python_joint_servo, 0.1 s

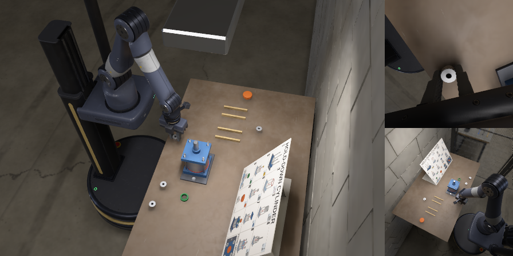R joints 22 34 118 0 28 78, 348 -116 23, 0 0 -100, 98 -18 1, 25. Torso joints 532. Base. Camera 755 -1036 1345, -21 58 -78, 96 27 -5
arm.servo_j([0.385, 0.589, 2.063, -0.001, 0.485, 1.369])
arm.gripper.move(0.025)
torso.move(0.532)
base.move(0.000, 0.000, 0.000)

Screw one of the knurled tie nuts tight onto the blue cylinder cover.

arm.servo_j([0.384, 0.565, 2.061, -0.001, 0.510, 1.370])
arm.gripper.move(0.012)
